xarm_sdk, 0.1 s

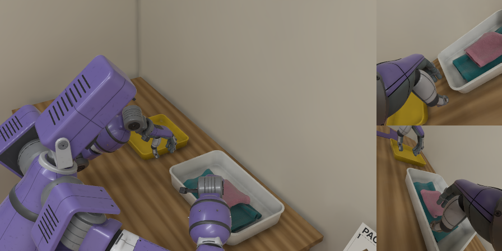R 542 -96 953, 13 13 -98, 70 69 18, 44, tips 15 17 124, 21 77 125, 4 76 125, -13 77 122. L 544 195 953, 9 0 -100, -100 1 -9, 44, tips 15 -17 124, 21 -77 125, 4 -77 125, -13 -77 122. Base. Camera -190 -967 2022, 48 67 -57, 83 -56 5
right.set_servo_cartesian([542.2, -95.7, 952.9, 169.6, 0.0, 134.6])
right.set_gripper_position(391)
right.move_thumb(15.1, 17.4, 124.0)
right.move_index(20.5, 76.7, 124.9)
right.move_middle(4.1, 76.5, 125.2)
right.move_ring(-12.6, 76.8, 121.8)
left.set_servo_cartesian([544.3, 194.9, 953.1, -175.0, 0.1, -90.5])
left.set_gripper_position(394)
left.move_thumb(15.1, -17.1, 124.3)
left.move_index(20.6, -76.5, 125.0)
left.move_middle(4.2, -76.6, 125.2)
left.move_ring(-12.7, -76.9, 121.7)
base.move(0.0, 0.0, 0.0)

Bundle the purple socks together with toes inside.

right.set_servo_cartesian([542.2, -94.6, 952.9, 169.6, 0.1, 134.6])
right.set_gripper_position(392)
right.move_thumb(14.8, 17.9, 124.1)
right.move_index(20.5, 76.8, 124.9)
right.move_middle(4.2, 75.9, 125.7)
right.move_ring(-12.6, 77.0, 122.1)
left.set_servo_cartesian([544.4, 195.7, 952.8, -175.0, 0.0, -90.5])
left.move_thumb(15.2, -17.0, 124.3)
left.move_middle(4.2, -76.7, 125.2)
left.move_ring(-12.7, -76.5, 121.7)
base.move(0.0, 6.7, 0.2)
